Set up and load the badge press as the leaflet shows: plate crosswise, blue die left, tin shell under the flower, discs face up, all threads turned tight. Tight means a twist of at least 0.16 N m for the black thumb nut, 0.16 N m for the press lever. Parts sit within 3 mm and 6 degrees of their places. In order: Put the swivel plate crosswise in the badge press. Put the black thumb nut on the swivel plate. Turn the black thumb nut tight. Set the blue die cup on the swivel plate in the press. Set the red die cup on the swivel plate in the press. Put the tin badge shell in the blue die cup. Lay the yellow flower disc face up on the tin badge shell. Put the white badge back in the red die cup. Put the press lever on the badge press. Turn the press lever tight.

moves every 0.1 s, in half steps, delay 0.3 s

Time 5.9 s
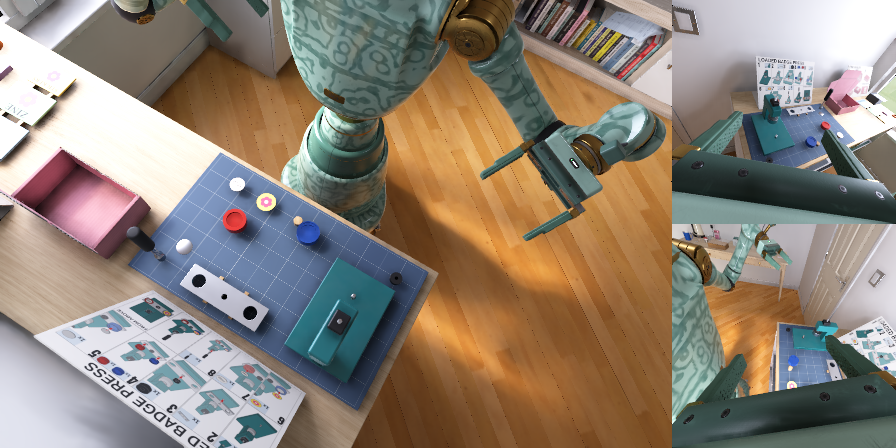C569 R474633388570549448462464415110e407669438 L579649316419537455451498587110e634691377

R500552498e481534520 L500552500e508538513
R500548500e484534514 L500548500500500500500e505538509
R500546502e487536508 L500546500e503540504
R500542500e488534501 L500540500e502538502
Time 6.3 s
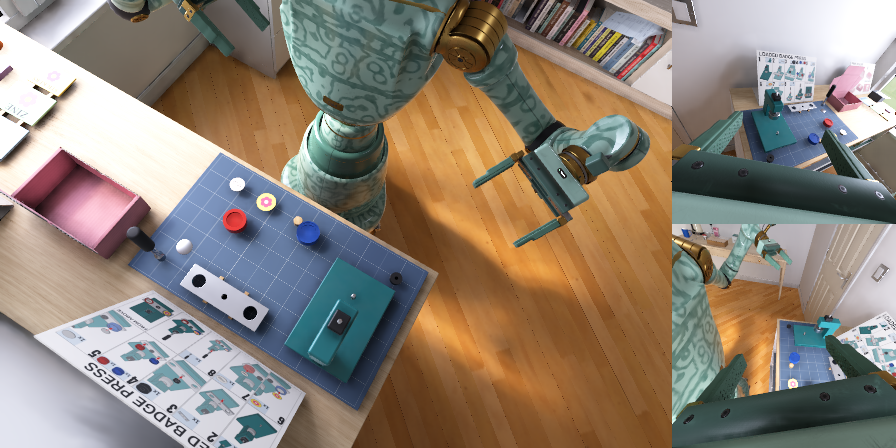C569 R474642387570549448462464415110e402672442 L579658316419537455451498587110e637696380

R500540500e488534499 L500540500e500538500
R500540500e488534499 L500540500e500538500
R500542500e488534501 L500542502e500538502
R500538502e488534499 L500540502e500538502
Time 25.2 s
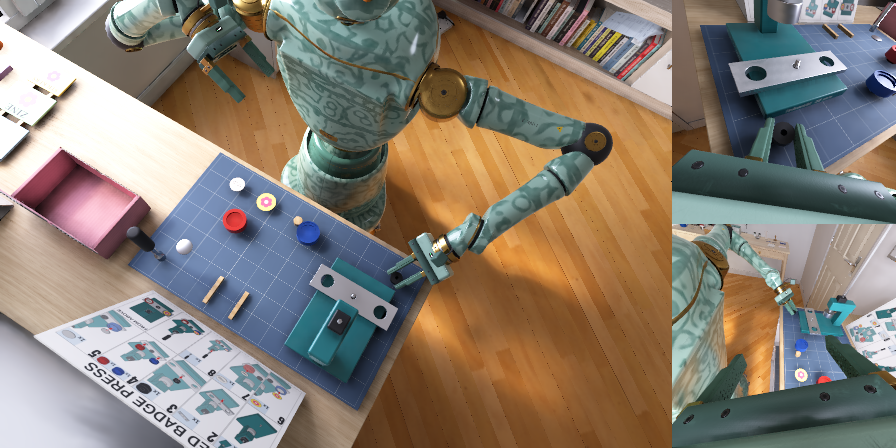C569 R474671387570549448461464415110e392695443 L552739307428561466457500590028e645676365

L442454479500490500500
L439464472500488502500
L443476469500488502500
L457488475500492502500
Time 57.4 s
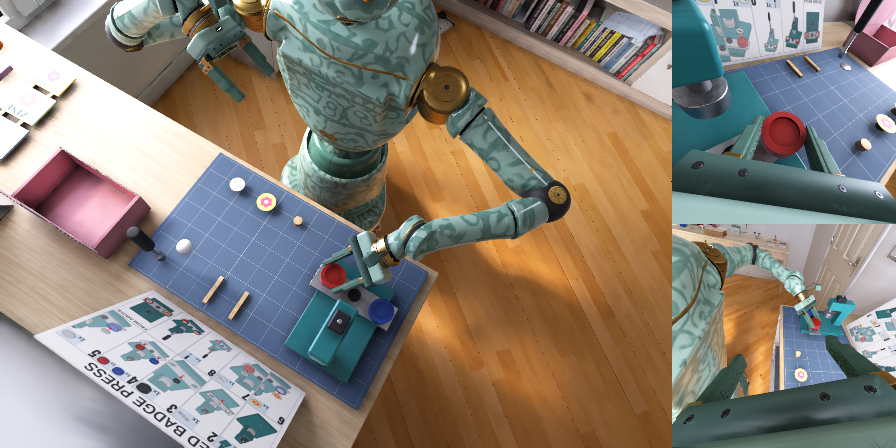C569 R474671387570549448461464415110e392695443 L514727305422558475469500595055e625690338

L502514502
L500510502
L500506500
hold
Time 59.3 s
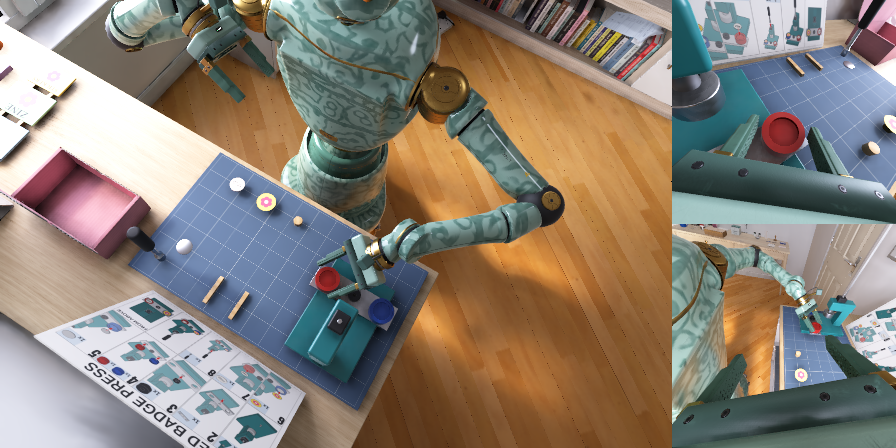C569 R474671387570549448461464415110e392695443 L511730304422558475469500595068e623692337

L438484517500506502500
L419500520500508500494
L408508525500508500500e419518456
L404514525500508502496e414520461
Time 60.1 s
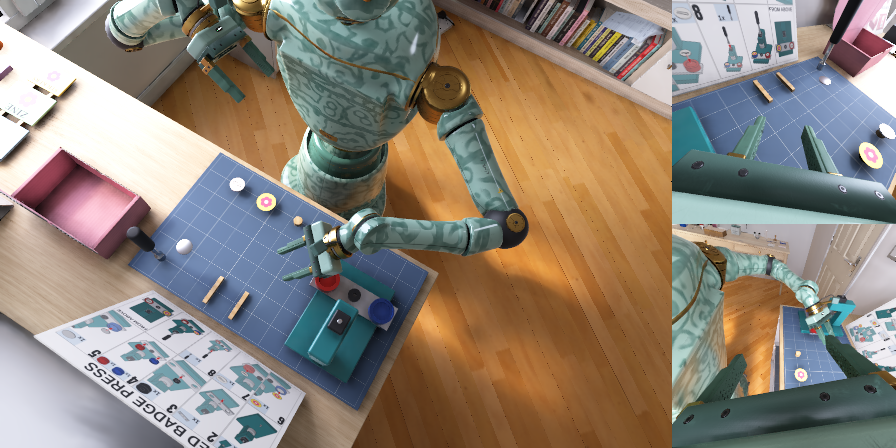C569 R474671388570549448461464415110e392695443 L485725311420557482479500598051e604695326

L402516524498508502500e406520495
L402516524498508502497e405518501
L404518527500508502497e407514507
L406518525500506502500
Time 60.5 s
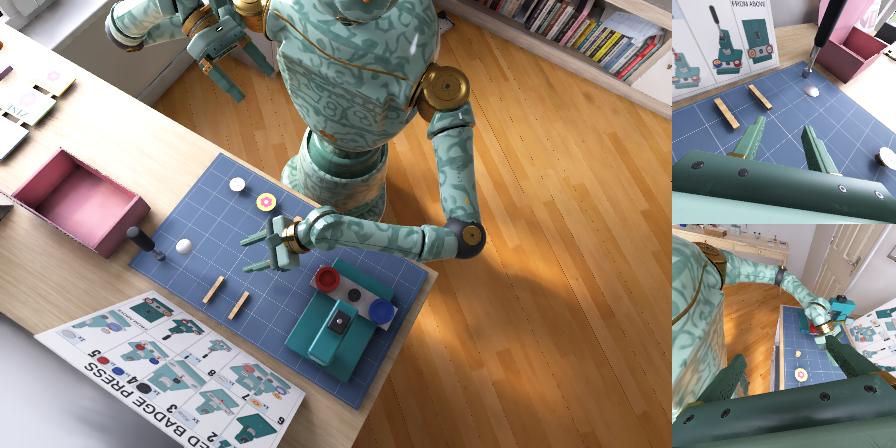C569 R474671387570549448461464415110e392695443 L463729316418556487484500599051e583700321

L417514522500506502500
L431512518500506502500
L452508512
L471506509
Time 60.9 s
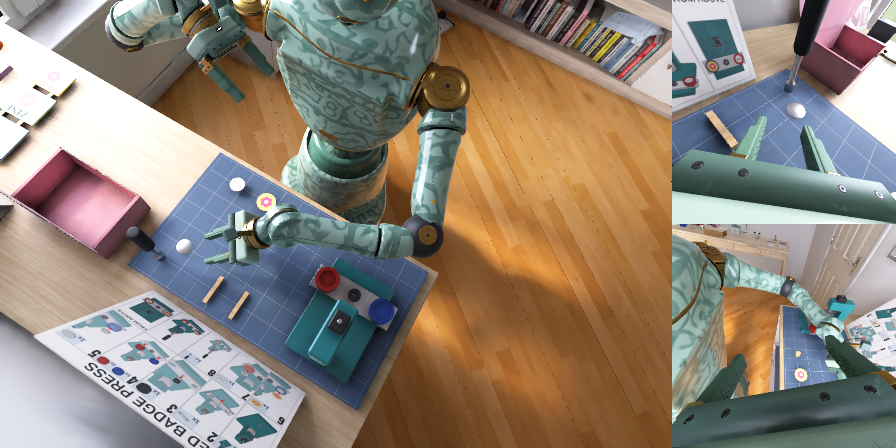C569 R474671387570549448461464415110e392695443 L441733322417556492490500600048e562703322

hold
L498500500
hold
hold
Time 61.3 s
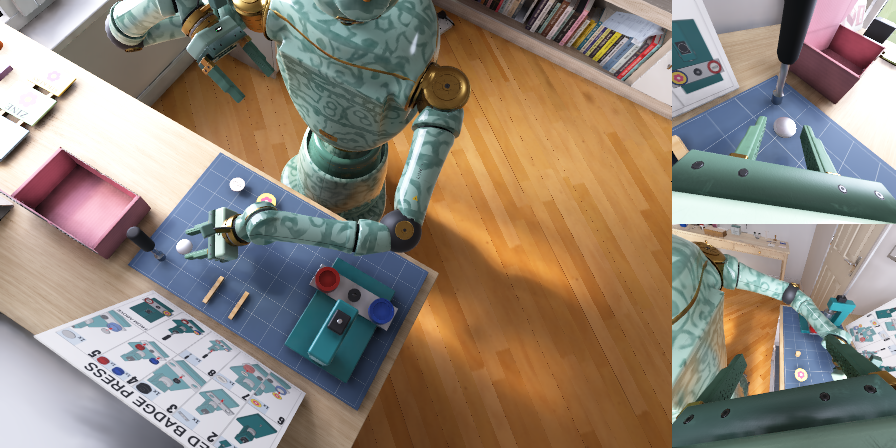C569 R474671388570549448461464415110e392695443 L432735324417555493492500600048e550705325

L502500500500502500500
hold
hold
L500498502
hold
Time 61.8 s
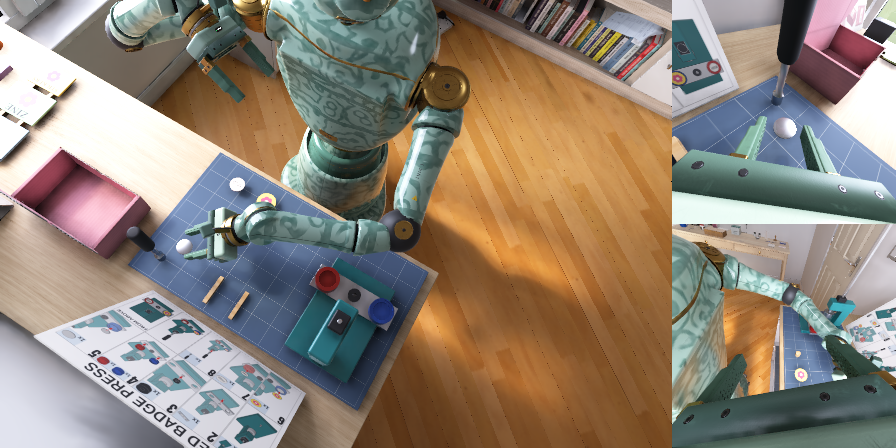C569 R474671388570549448461464415110e392695443 L432735324417555494493500600048e550705325

L496500502
L490504503
L483512504
L481516504500498502500
L483516504
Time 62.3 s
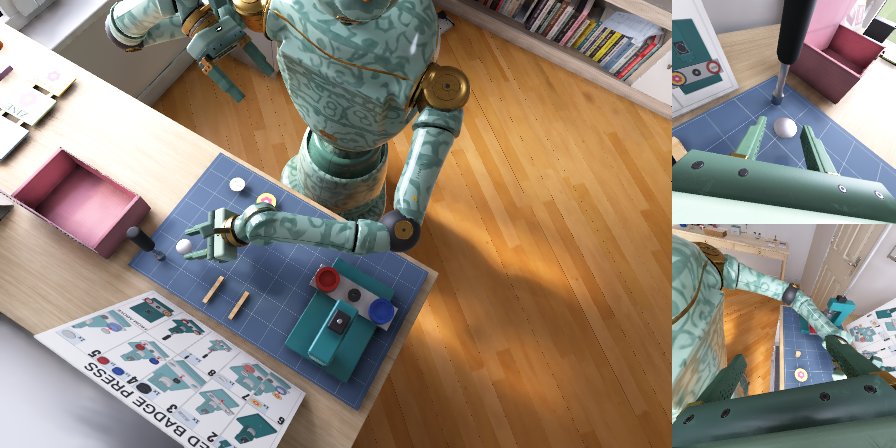C569 R474671388570549448461464415110e392695443 L431735324417555494493500600048e550705325

L488516503
L494514503
L498508502
hold
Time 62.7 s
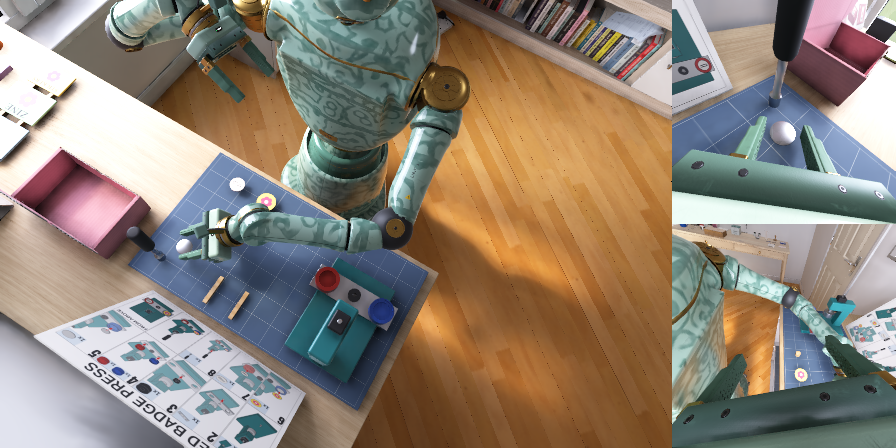C569 R474671387570549448461464415110e392695443 L427738325416554493492500600048e546707327

hold
L502502500500500498497
hold
L502502500502500498497
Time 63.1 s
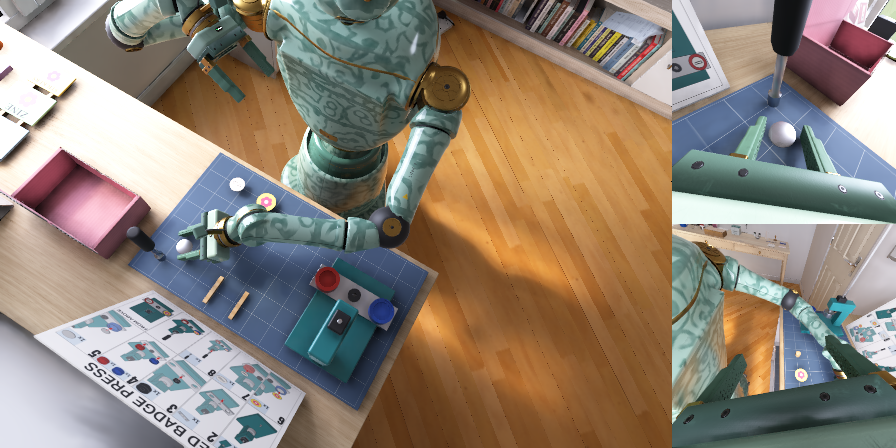C569 R474671388570549448461464415110e392695443 L426740325416554493492501600048e545708328

hold
L500502500500500500497
hold
L502502500500500498497
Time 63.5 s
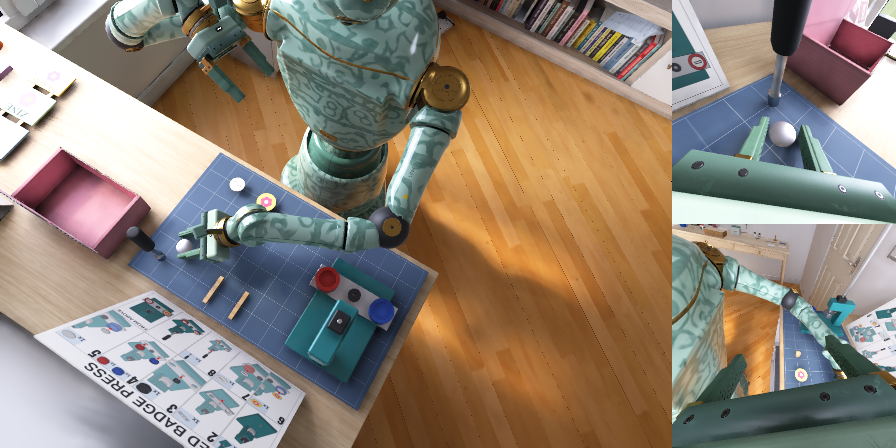C569 R474671388570549448461464415110e392695443 L426740325416554494493500600042e545708328

hold
L502502500502498500497
hold
hold
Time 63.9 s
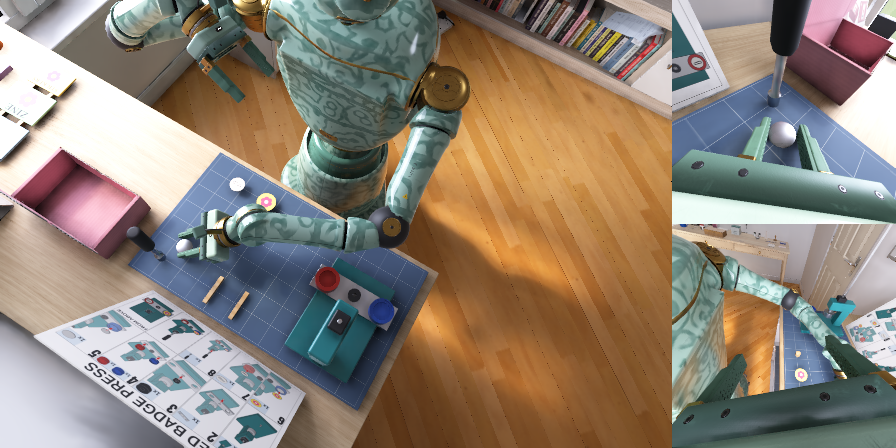C569 R474671388570549448461464415110e392695443 L426740325416554493493501600037e545708328

L502502500500500498500
hold
hold
L502498500
L506492501
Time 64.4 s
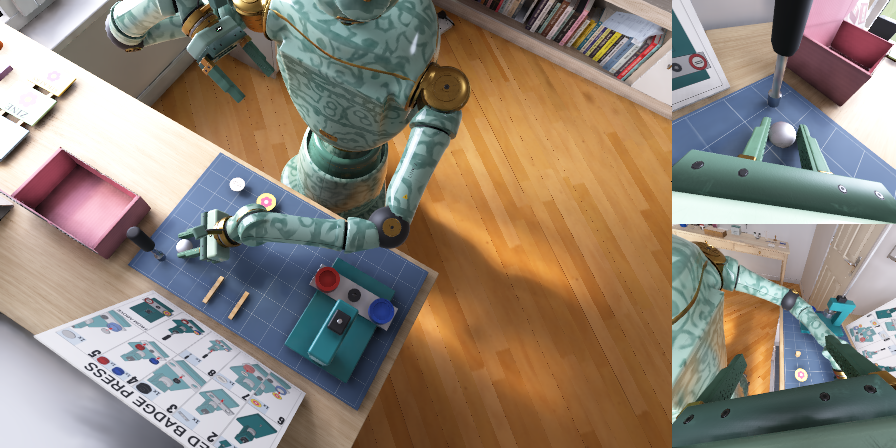C569 R474671388570549448461464415110e392695443 L426740325416554493492500600037e545708328

L518480500
L534470500500498500500
L558466503500496500500
L578466503500494500500
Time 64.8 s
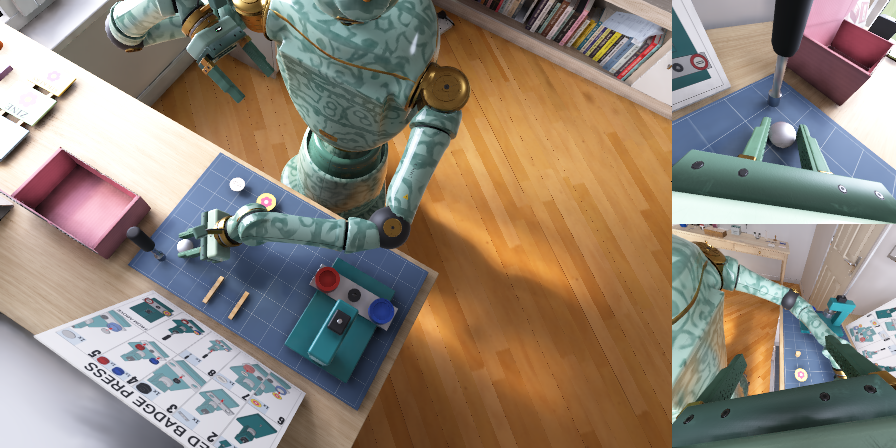C569 R474671387570549448461464415110e392695443 L427739325416555493492500600037e545708328

L592464503500492500500e584482476
L598464502500492500500
L600464502500492500500
L600466504500492498500
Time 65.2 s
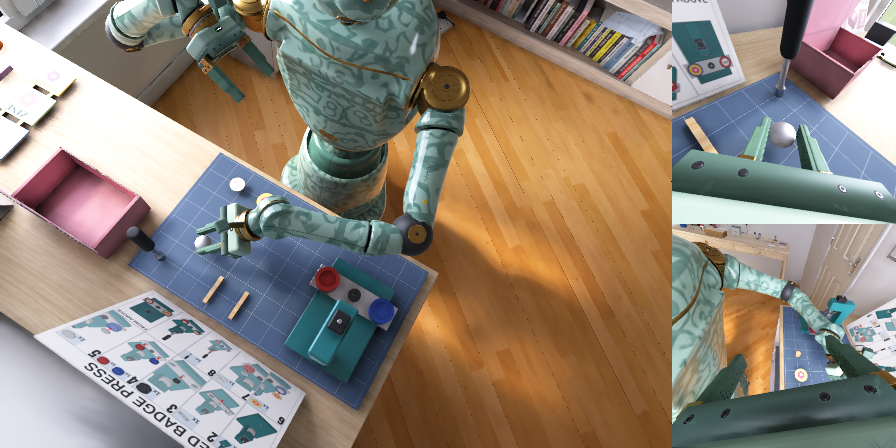C569 R474671387570549448461464415110e392696443 L441732325417554490488500599037e557706324

L602466504500492498500
L600466502500492500500
L600468502500492500500e597472512
L601470498500492500500e598466520
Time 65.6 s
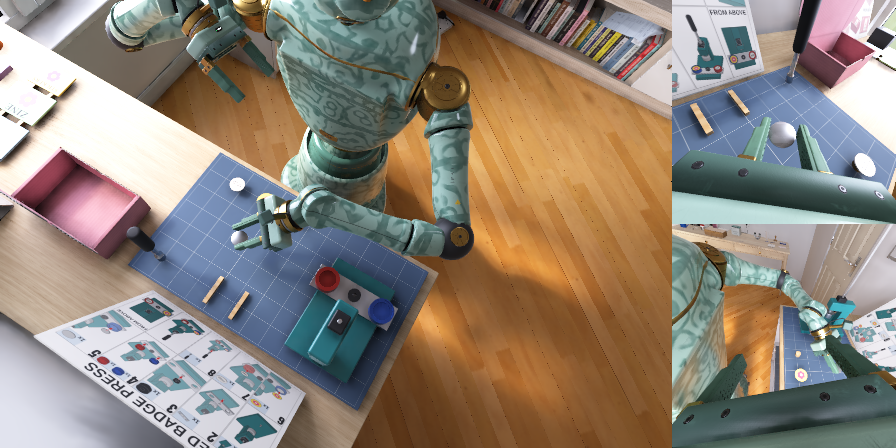C569 R474671387570549448461464415110e392696443 L463724326418554484481500598037e577702321

L596478485500492500500
L594486471500492498500
L588496456500492498500
L585506444500492500500
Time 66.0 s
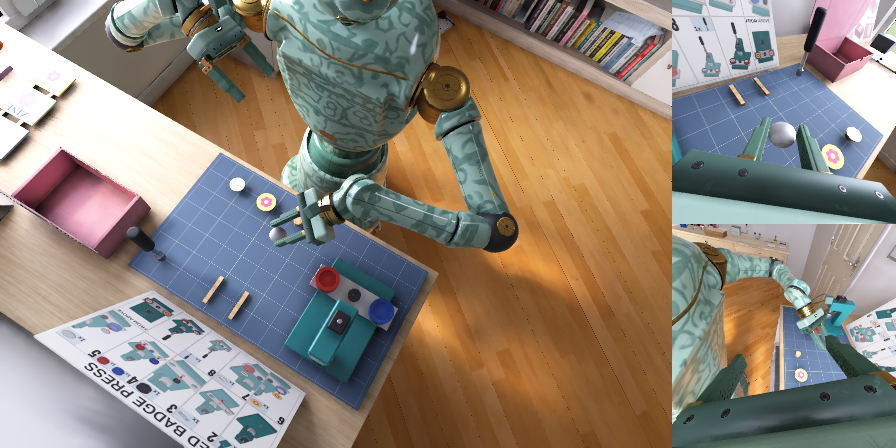C569 R474671388570549448461464415110e392696443 L486717326418554479475500597037e599696324

L584510436500492500500
L585512432500492500500
L583512433500492500500
L583512433500492500500
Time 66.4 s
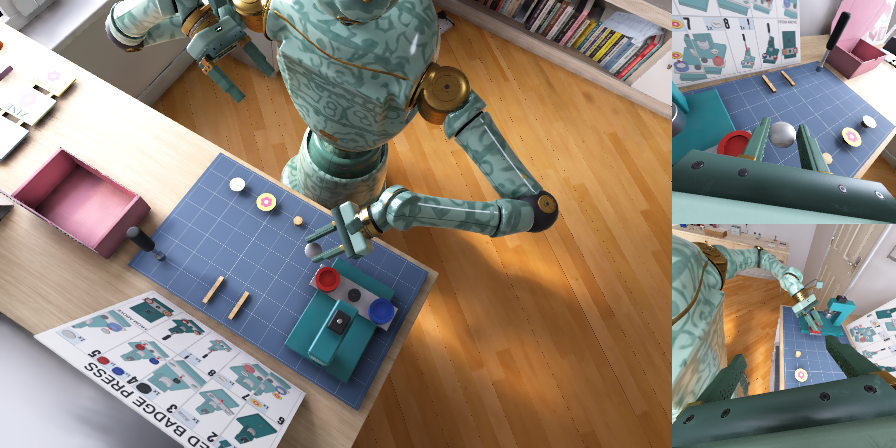C569 R474671388570549448461464415110e392696443 L505717315420554473469500595037e619691334

L583512431498492500500
L580512435498490500500
L574510440500492500500
L562508451500494500500
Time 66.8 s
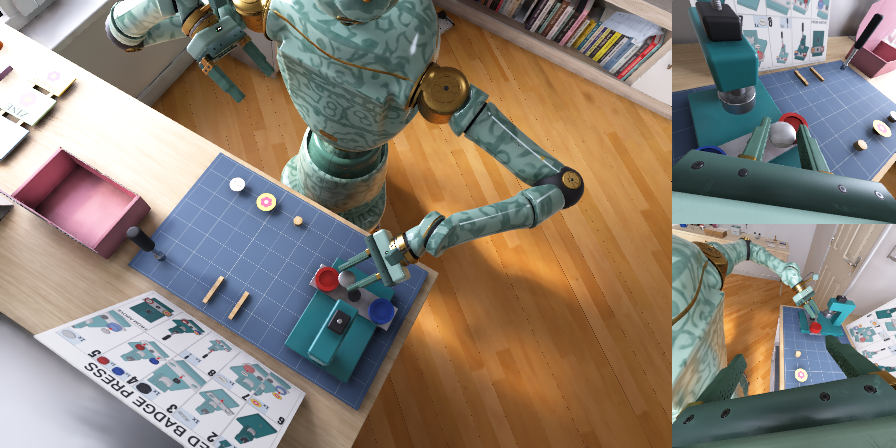C569 R474671388570549448461464415110e392696443 L524720300422554469463500593037e632687345

L545506465
L527504479500496500500
L511502491
hold
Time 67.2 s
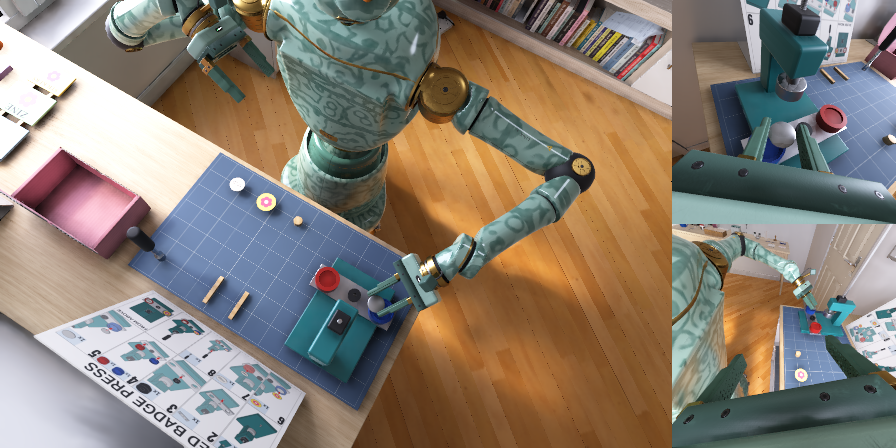C569 R474671387570549448461464415110e392696443 L539723288424554464458501591037e637684352

hold
hold
hold
hold
hold
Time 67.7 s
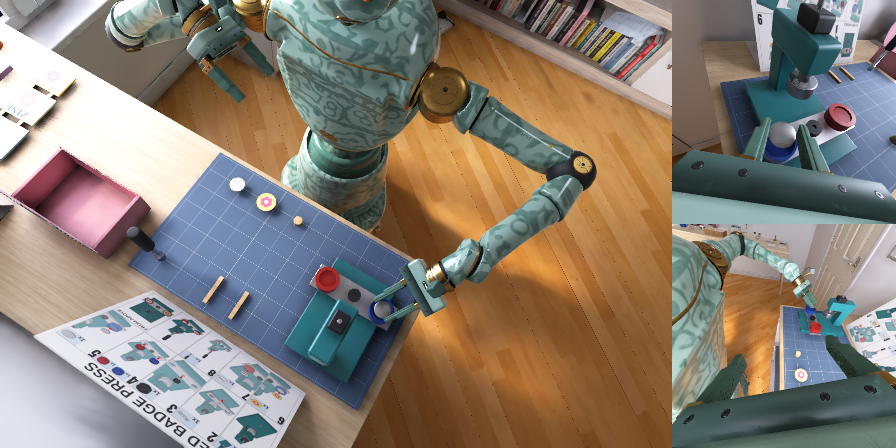C569 R474671388570549448461464415110e392695443 L541723286424554463457501590037e638683352

L502500502
L504502502
L504508500
L504510500
L502510500
L500510502
L500508502
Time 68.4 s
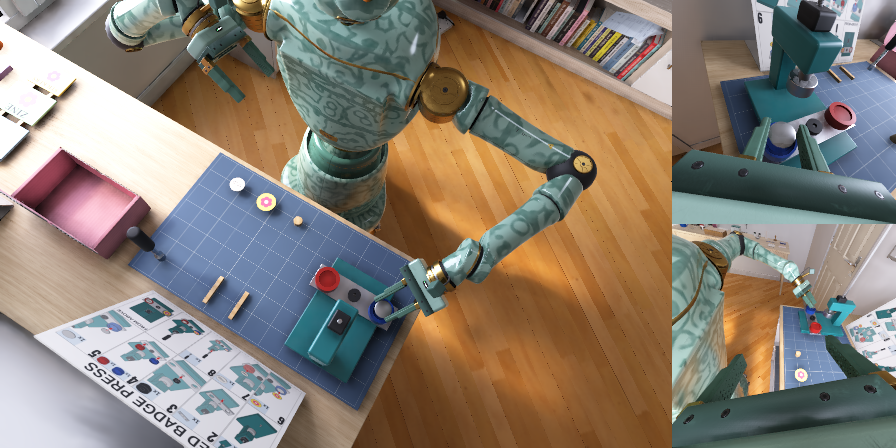C569 R474671388570549448461464415110e392695443 L542724286424554463457500590037e638683353

L500504500
L500502500
hold
hold
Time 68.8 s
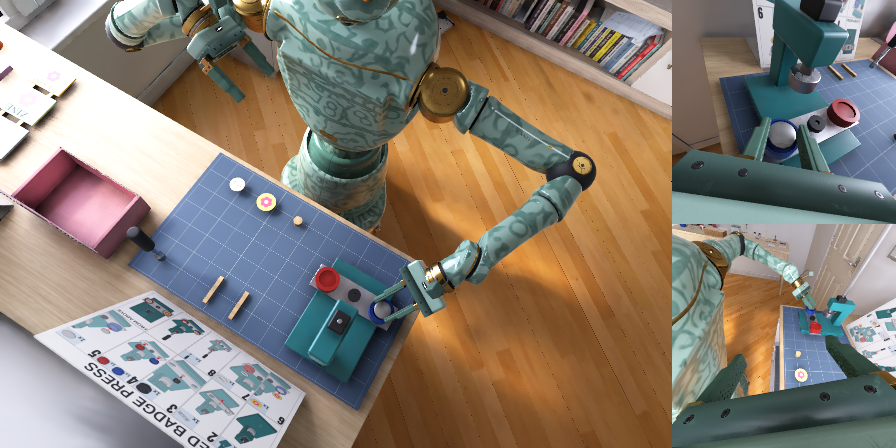C569 R474671388570549448461464415110e392695443 L542726286424554463457500590037e638683353

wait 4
L502498500500500500510
hold
hold
hold
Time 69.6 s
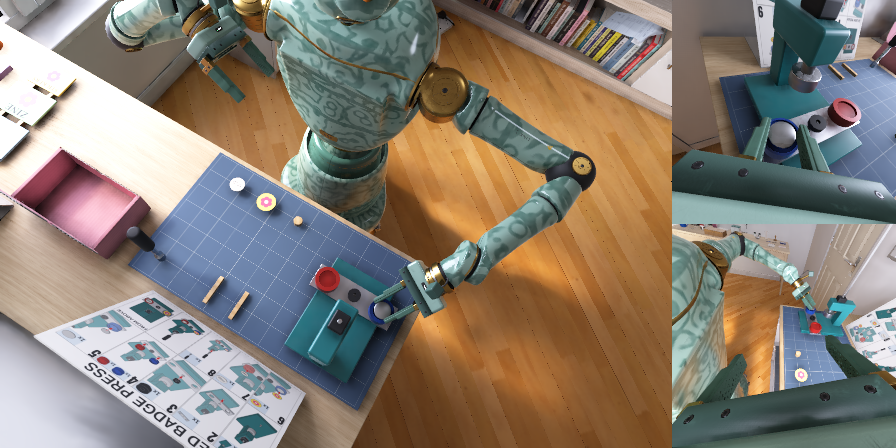C569 R474671388570549448461464415110e392695443 L542727286424554463457500590037e638683352

L500500502
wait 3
L502494502
L501488508500502500500
L492482519500506500500
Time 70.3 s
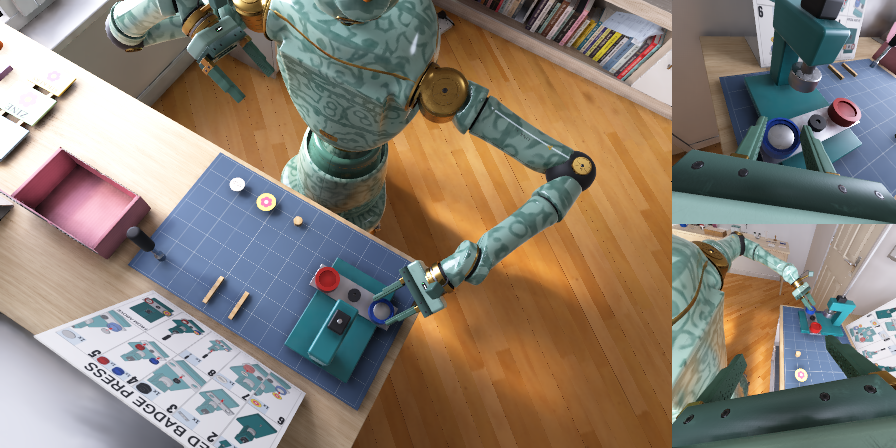C569 R474671388570549448461464415110e392695443 L542727286424554463457500590047e638683353

L478478532500512498503
L458474549500518498500
L442472562500522498500
L435474569500524498500
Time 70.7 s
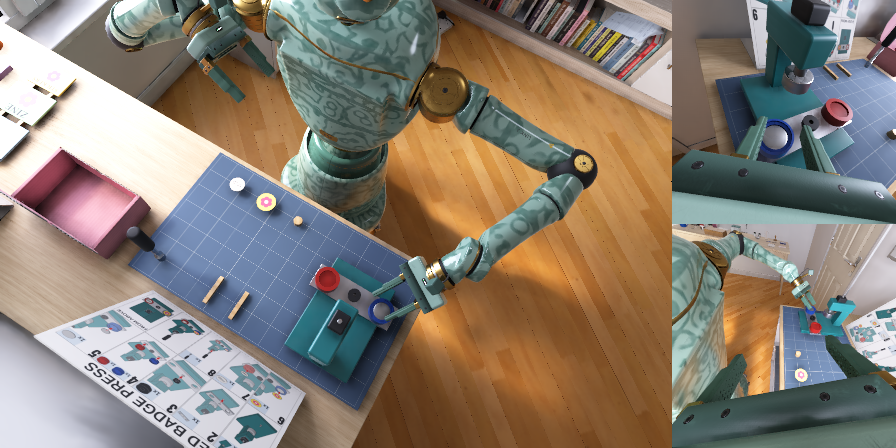C569 R474671388570549448461464415110e392695443 L541724289423554466460500591047e639683353

L429474572500526498504
L427474574500528498500e470512462
L426476576500528498500e461508457
L429486574500528498500e455510454
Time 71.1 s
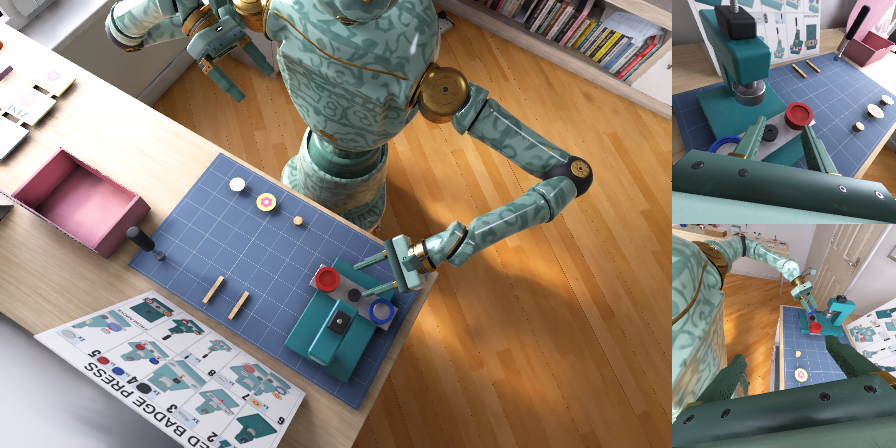C569 R474671388570549448461464415110e392695443 L528718303420556479476501597054e636684350

L431498572500528498500
L431512572500526498500
L431524570500526498500
L431532572500528496500
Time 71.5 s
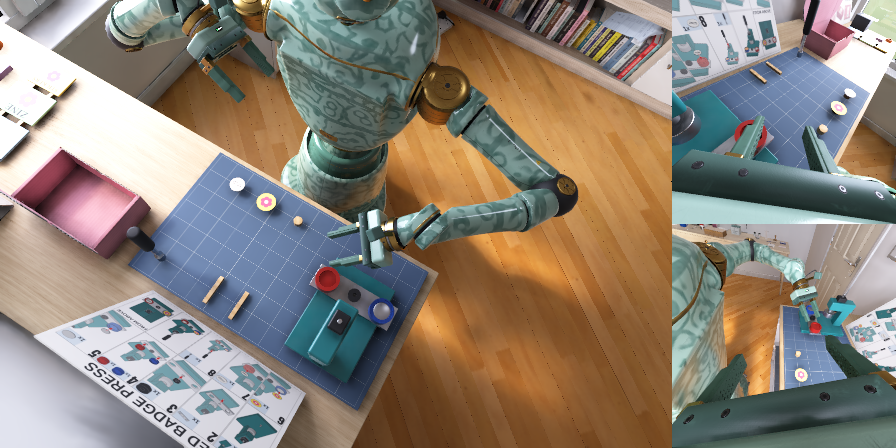C569 R474671388570549448461464415110e392695443 L513715317418557494494502600054e628687341

L433538570500528496500
L433538570500526498500
L435536569500526498500e421524470
L444532562500522498500e428518477
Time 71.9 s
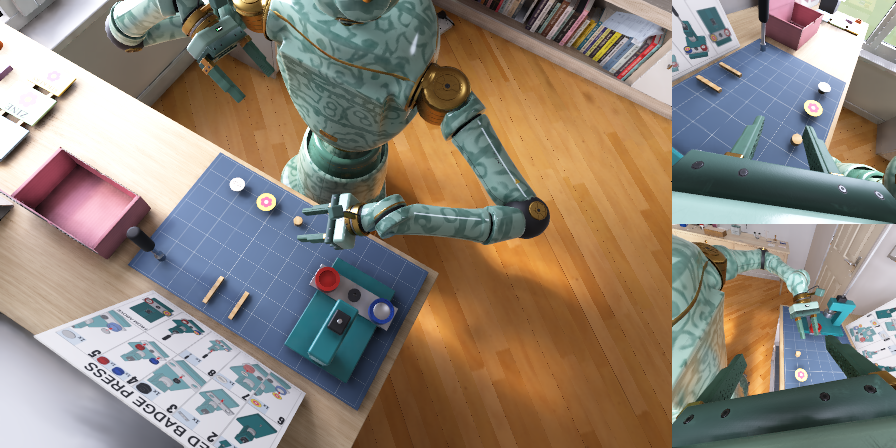C569 R474671387570549448461464415110e392695443 L496720334421560513518501598054e614692330

L454528551500518498500e437518484
L468520534500514500500e455514491
L481510522500508500500
L493504511
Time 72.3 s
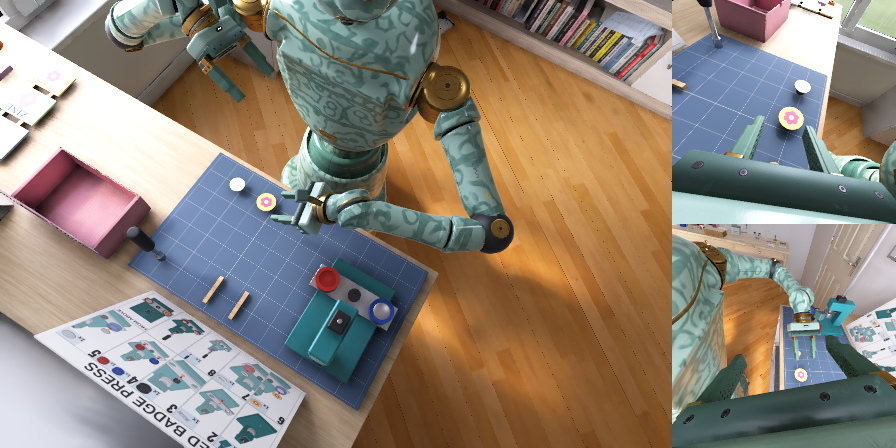C569 R474671388570549448461464415110e392695443 L482728349426561528535501593054e597697323

hold
hold
hold
hold
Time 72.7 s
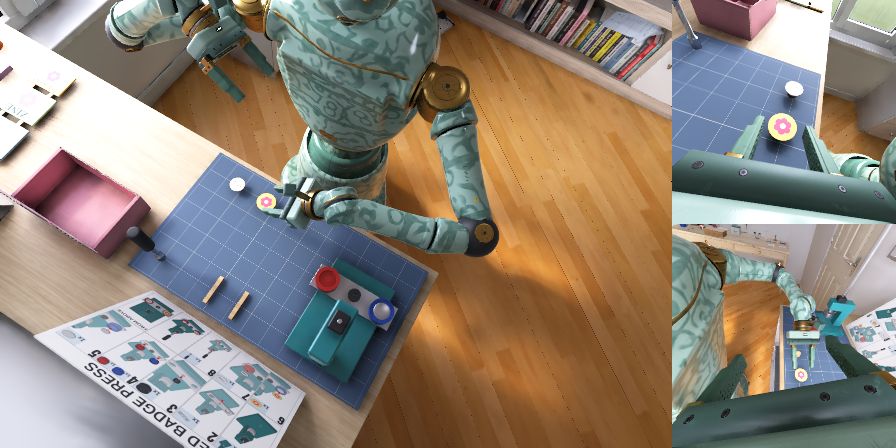C569 R474671388570549448461464415110e392695443 L478731353428561532540501591054e590699322

L496502502
L491506505502502500500
L487512508
L483518510500500500500
L483520510
L489518507
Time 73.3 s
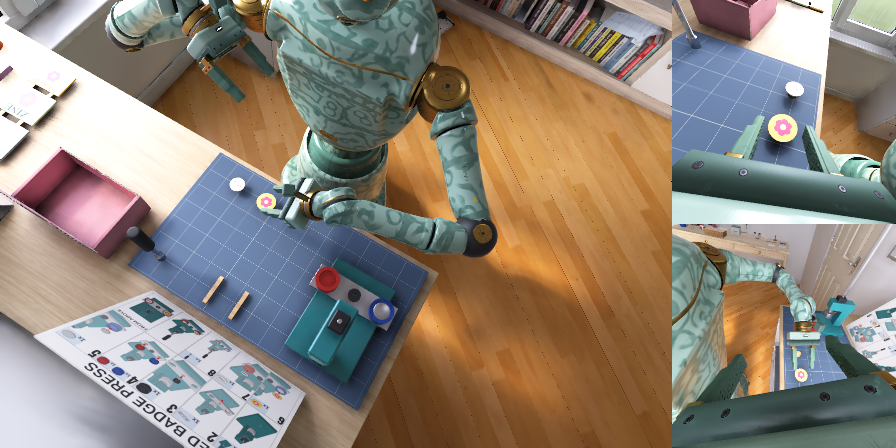C569 R474671388570549448461464415110e392695443 L478731353428561532540500591054e589700322

L496514503
L498508502
hold
hold
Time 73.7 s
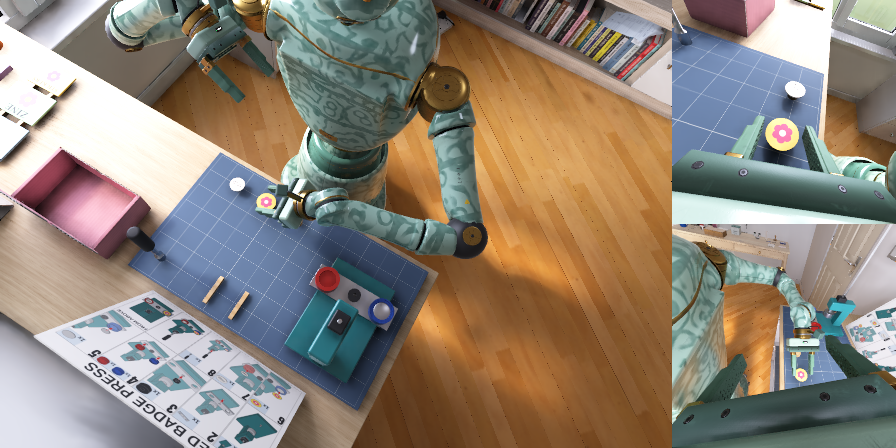C569 R474671388570549448461464415110e392695443 L474736355428561533541500591054e585703322

L502500500500500500497
L502500500500500500496
hold
L500498502500500500497
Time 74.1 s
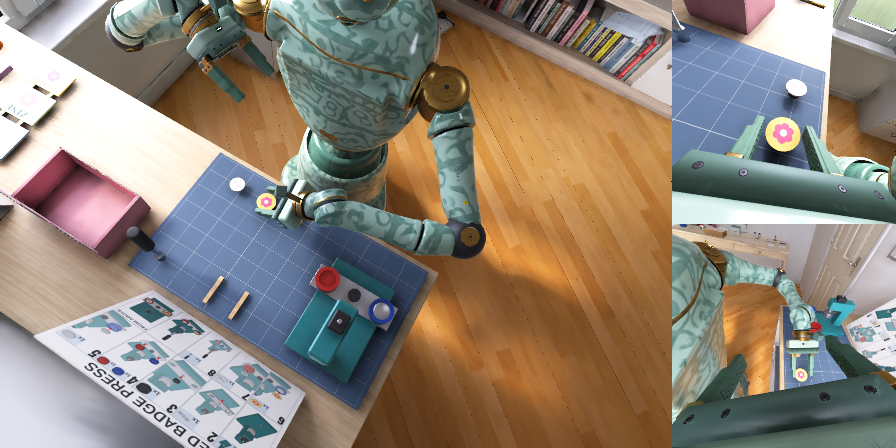C569 R474671388570549448461464415110e392695443 L474737355428561533541500591054e584703322

hold
hold
hold
hold
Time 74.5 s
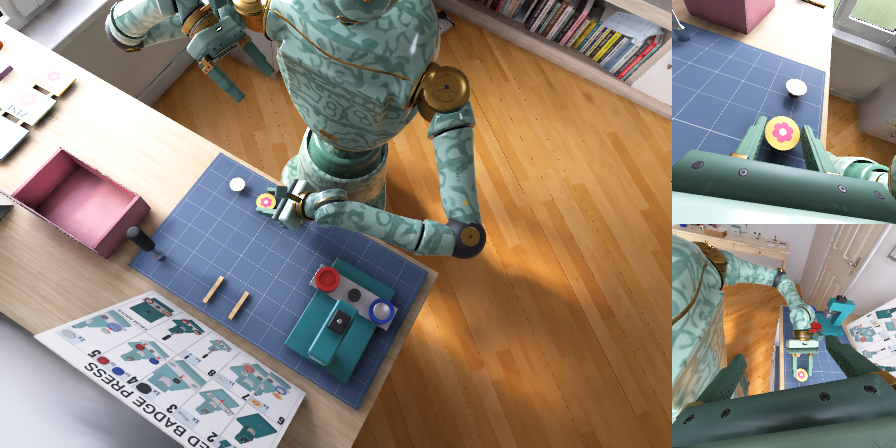C569 R474671388570549448461464415110e392695443 L474737355428561533541500591047e584703322

L502494500
L504488497500498500500
L512478487500494500500
L523470477500492500500
L541464459500486500500
